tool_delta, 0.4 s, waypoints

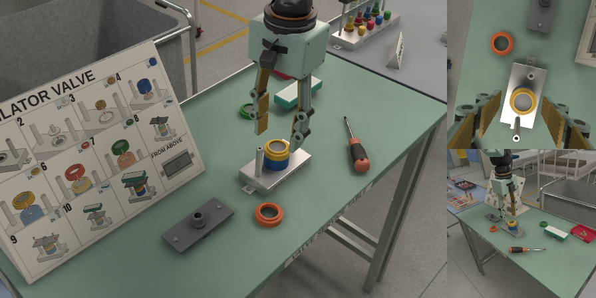R 112 614 762, 0 100 0, -77 0 64, 74. Camera 736, 0 66 75, 100 0 0

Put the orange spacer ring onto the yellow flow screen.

R568456490500500501500
